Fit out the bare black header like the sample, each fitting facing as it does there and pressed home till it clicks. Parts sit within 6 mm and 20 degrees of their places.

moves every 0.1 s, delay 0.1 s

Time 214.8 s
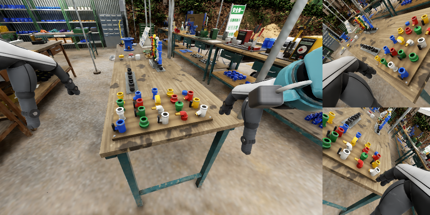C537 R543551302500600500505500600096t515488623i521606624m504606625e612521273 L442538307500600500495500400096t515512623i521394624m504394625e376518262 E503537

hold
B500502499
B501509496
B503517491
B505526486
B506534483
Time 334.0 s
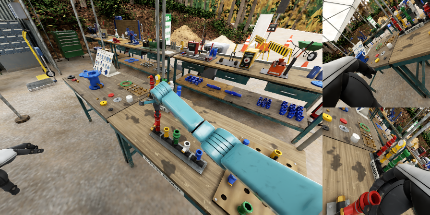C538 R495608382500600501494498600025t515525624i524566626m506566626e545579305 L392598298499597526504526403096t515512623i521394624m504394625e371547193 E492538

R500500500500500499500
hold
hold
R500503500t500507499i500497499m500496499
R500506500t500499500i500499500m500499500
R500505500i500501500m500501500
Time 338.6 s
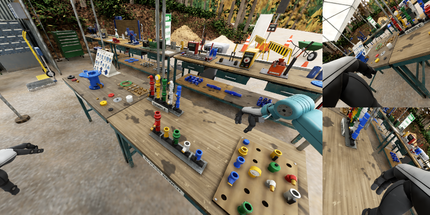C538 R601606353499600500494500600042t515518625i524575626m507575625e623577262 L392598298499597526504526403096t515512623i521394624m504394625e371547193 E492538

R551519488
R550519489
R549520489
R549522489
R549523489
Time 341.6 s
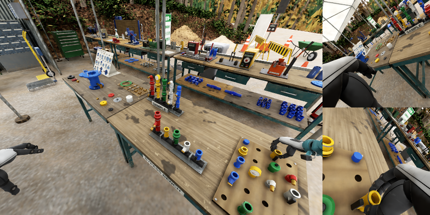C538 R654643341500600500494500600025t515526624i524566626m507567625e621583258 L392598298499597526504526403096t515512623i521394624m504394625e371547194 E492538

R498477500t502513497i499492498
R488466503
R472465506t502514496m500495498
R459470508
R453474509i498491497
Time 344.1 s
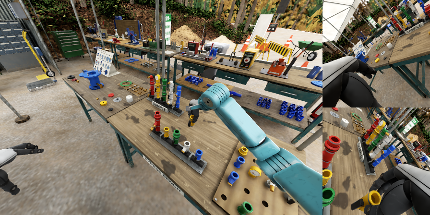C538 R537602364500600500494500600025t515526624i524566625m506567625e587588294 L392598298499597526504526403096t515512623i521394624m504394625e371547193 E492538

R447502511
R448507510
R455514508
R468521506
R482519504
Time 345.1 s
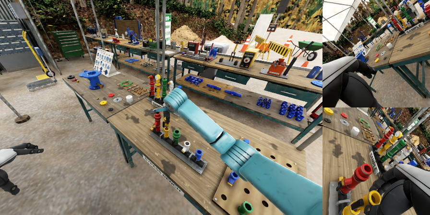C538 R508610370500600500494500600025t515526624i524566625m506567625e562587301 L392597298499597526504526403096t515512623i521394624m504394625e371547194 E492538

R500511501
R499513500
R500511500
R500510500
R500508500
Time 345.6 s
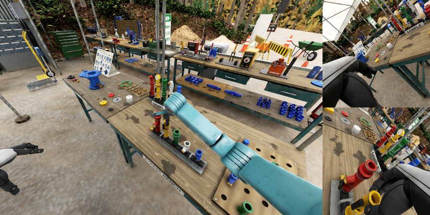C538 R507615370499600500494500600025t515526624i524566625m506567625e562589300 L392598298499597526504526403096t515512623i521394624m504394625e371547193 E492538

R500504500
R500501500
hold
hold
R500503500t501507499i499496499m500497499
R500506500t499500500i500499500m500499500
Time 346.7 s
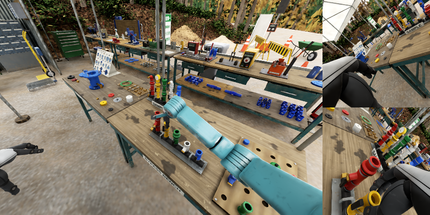C538 R507618370500600500494500600030t514523625i524569626m506569625e562590298 L392598298499597526504526403096t515512623i521394624m504394625e371547194 E492538

R500481498t501497500
R501485488
R503495480e510505495
R503506483
R501512492
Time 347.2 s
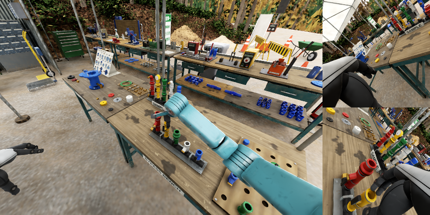C538 R508613365499600500494500600037t515520624i524573626m506573625e564590299 L392598298499597526504526403096t515512623i521394624m504394625e371547194 E492538

R500513498
R501515498m500501501
R502518497i500501500
R502520497m501502502
Ri500502501m501503502
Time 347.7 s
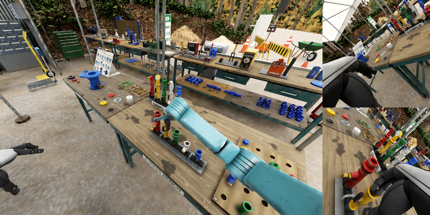C538 R508614364498600504494496600037t515520624i524572625m506572624e565592297 L392598298499597526504526403096t515512623i521394624m504394625e371547194 E492538

Ri500502501
Rm501504502
hold
Ri500502501m501504503
R501512499
R500500500i499503501m501504503
R502485500i499502501m501504503
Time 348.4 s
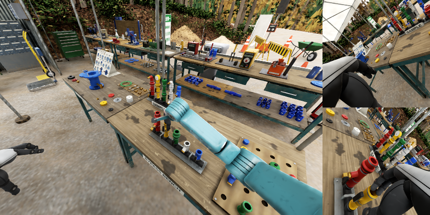C538 R508614364499600503494497600038t515520624i524573625m506573625e566593297 L392598298499597526504526403096t515512623i521394624m504394625e371547194 E492538

R506468498497499500500m500504502
R517459492499497500500i500499500m499499499
R530463484499496500500i501498499m499497498
R539471480499495500500t500498500i501500499m500499498
R544479477499494500500i500501500e541498491
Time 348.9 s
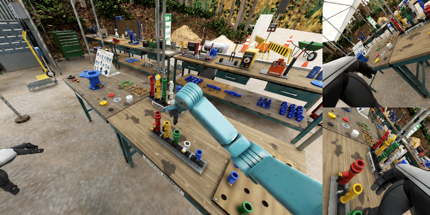C538 R517598359499600500490500600039t515520624i524574625m506574626e570588299 L392598298499597526504526403096t515512623i521394624m504394625e371547194 E492538

R547486475500493500500
R549491474500493499500
R550495474499493499500
R550498474499492500500
R549500474499491500500
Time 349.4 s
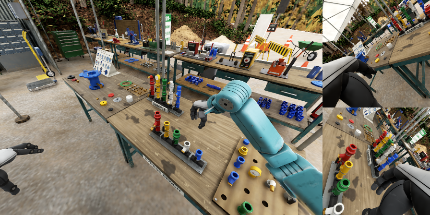C538 R542592346500600500478500597042t515518624i524575626m507575625e593588290 L392597298499597526504526403096t515512623i521394624m504394625e371547193 E492538

R549502473499491500500
R549504474499491500500
R549505474500491500500
R548506474500491500500e528495447
R548507474500491499500e515503449
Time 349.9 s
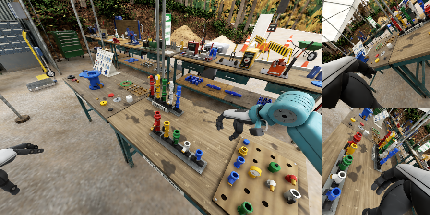C538 R568594332499600500461499592042t515518624i524575626m507575625e616585266 L392597298499597526504526403096t515512623i521394624m504394625e371547193 E492538

R548510474499491499500e505509453
R549512474499491500500
R549513475499491500500
R548515475499491499500
R547517475499491499500
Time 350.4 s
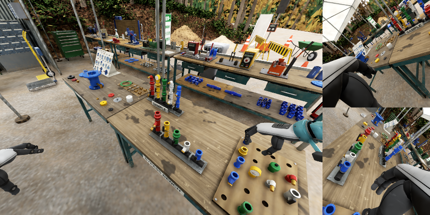C538 R593599318499600500446499584042t515518624i524575626m507575625e619589242 L392598298499597526504526403096t515512623i521394624m504394625e371547194 E492538

R547519475499492500500
R547521475499492500500
R545524475499492500500
R543526476500493499500
R542529477500493499500
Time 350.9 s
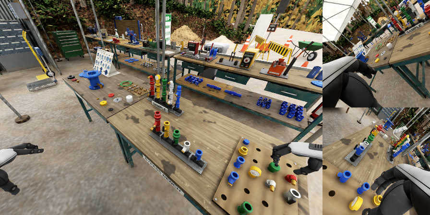C538 R617609305499600500434499575042t515518624i524575626m507575625e617591229 L392597298499597526504526403096t515512623i521394624m504394625e371547193 E492538

R539533479499493499500
R535538481499494499500
R526540485499495499500
R516538491500496499500
R508527496
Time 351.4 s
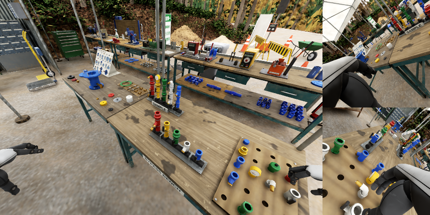C538 R635628296499600500426499568042t515518624i524575626m507575625e616591226 L392597298499597526504526403096t515512623i521394624m504394625e371547193 E492538

R503513498
hold
hold
hold
R499510501
R498519501
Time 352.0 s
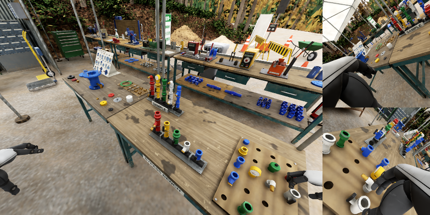C538 R636633295500600500426500567042t515518624i524575626m507575625e615592226 L392598298499597526504526403096t515512623i521394624m504394625e371547193 E492538

R499521501
R500517500t500503500i500497500m500498500
R500513500t500506500i500494500m500495500
R500509500
Rt500505500i500494500m500495500
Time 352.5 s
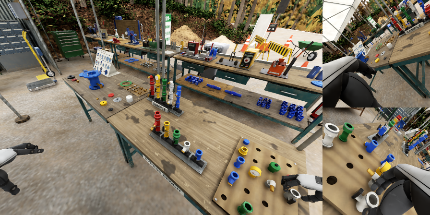C538 R636642295500600500426500567037t515521624i524572626m507573625e613594227 L392598298499597526504526403096t515512623i521394624m504394625e371547194 E492538

R500502500t500504500i500494500m500495500
Rt500504500i500494500m500495500
Rt500499500i500499500m500495500
R500500500t500504499i500497499m500499500
Rt501510498i499495499m500498499
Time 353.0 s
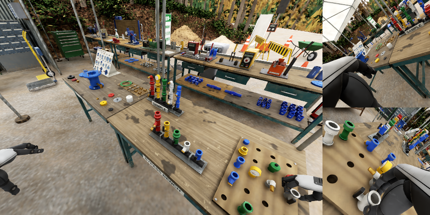C538 R636643295500600500426500567027t515524625i524566626m507566625e613594227 L392598298499597526504526403096t515512623i521394624m504394625e371547194 E492538

Rt501514497i499494498m499497498
Rt501511498
Ri499493498
R500491500t501511498m500496499
R500476500
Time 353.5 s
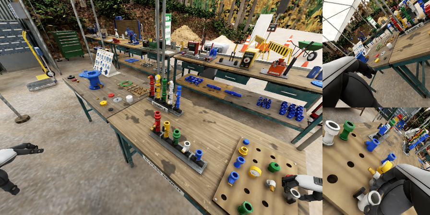C538 R636643295500600500426500567026t515526624i524566625m506566625e613594227 L392598298499597526504526403096t515512623i521394624m504394625e371547193 E492538

R495462503t501512497
R486455508
R476457512t501513497i499492498m500495498
R466464517t502514497i499491498m500494498
R460471521
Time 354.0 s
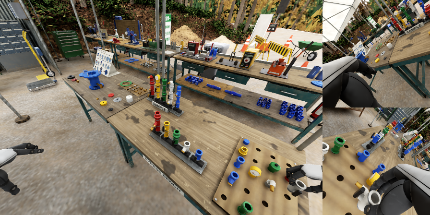C538 R630625298500600500426500567025t515526624i524566626m506567625e615591226 L392598298499597526504526403096t515512623i521394624m504394625e371547194 E492538

R456477523
R454483523
R452487523
R452489524
R452491525e499504524
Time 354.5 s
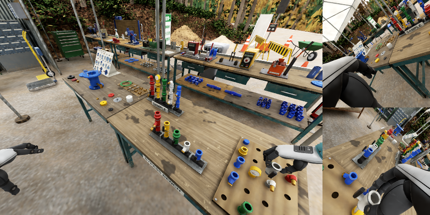C538 R607614310501600500426501567025t515526625i524566626m506566625e616592232 L392598298499597526504526403096t515512623i521394624m504394625e371547194 E492538

R451494525
R451495525
R451496525
R451497525
R451499525e487505536
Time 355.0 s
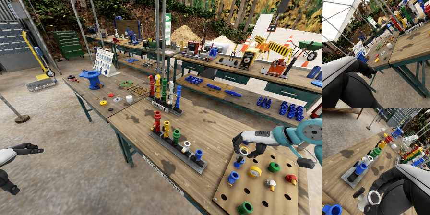C538 R581610322501600499426501567025t515526625i524566626m506566625e616593247 L392597298499597526504526403096t515512623i521394624m504394625e371547194 E492538

R451500525e481508538
R451501525e477509538
R451502525e473509538
R451502525e469508536
R451502525e465507534
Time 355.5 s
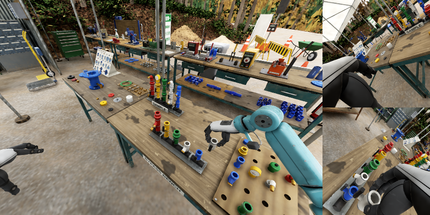C538 R556610335500600499426501567025t515526625i524566626m506566625e606596267 L392597298499597526504526403096t515512623i521394624m504394625e371547194 E492538

R454503523
R461503519
R474502513
R488501506
hold
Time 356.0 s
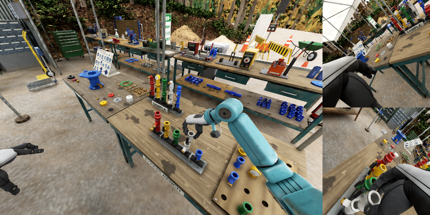C538 R535612346500600499426501567025t515526625i524566626m506566625e590598281 L392598298499597526504526403096t515512623i521394624m504394625e371547193 E492538

hold
hold
R500506500
R500511499
R500513499
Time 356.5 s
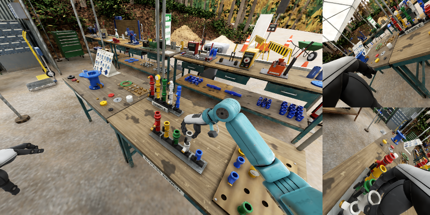C538 R534613346500600500426500567025t515526625i524566626m506566625e590598281 L392598298499597526504526403096t515512623i521394624m504394625e371547194 E492538

R500511500
R500510500
R500508500
R500505500
hold
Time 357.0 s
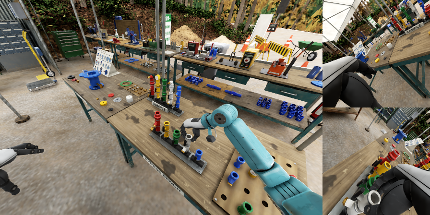C538 R534618346500600500426500567025t515526625i524566626m506566625e590600278 L392598298499597526504526403096t515512623i521394624m504394625e371547194 E492538

hold
hold
R500503500t501507498i499496499m500497499
R500506500t501500500i500499500m500499500
Rt500499500i500501500m500501500
Rt500499500i500502500m500502500
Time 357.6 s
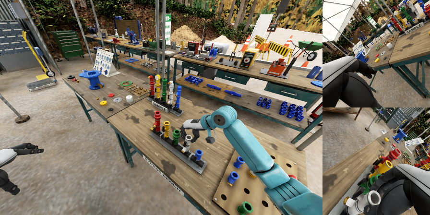C538 R534620346500600500426500567026t515525625i524566626m506566625e590600278 L392598298499597526504526403096t515512623i521394624m504394625e371547194 E492538

R500499500t500499500i500503500m500503500
R500496500t500498500i500503500m500503500
R500487500t500495500i500506500m500505500
R502481499t500497500
R509486493
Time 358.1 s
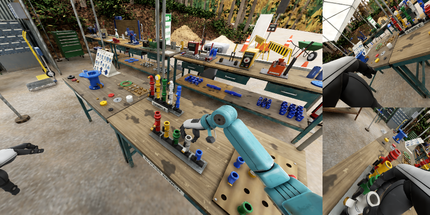C538 R534618346500600500426500567034t515522625i524571626m506571625e590600279 L392598298499597526504526403096t515512623i521394624m504394625e371547194 E492538

R515495487i500500499
R513506489
R506512495
R502513499
R503515499
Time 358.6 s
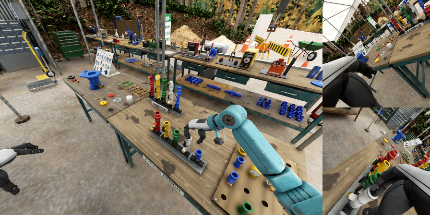C538 R538616343499600501426499567038t515520625i524573625m506573625e594599276 L392598298499597526504526403096t515512623i521394624m504394625e371547194 E492538

R504518499i500501501m500501501
R504520499i499502502
Rm500502502
hold
hold
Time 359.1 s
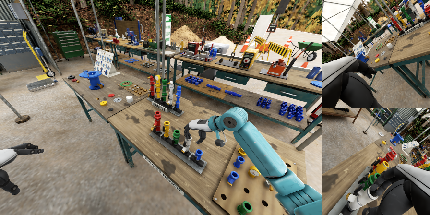C538 R538617343496600503426495567037t515520625i524572625m506572625e595600274 L392598298499597526504526403096t515512623i521394624m504394625e371547194 E492538

R502507500i499503502
R502496498496500496500
R509492488i499502501
R518491474499499498500i500500499e517498484
R526499462500497499500i501499499m500499500e525499467
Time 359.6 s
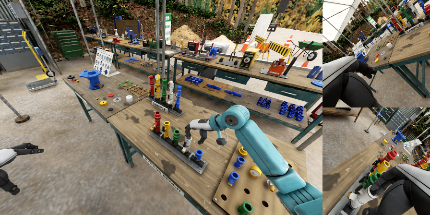C538 R540615340499600500425499567040t515520625i523575627m506575626e597599273 L392598298499597525504526403096t515512623i521394624m504394625e371547193 E492538

R530508458500495500500t500499500i501500499m500500499e530497455
R531513457499494500500i500501499m500501499e530494449
R531515456499493499500t500498500e526491446
R531517456500493499500i500501500e521489443
R531518456500493500500e515488441
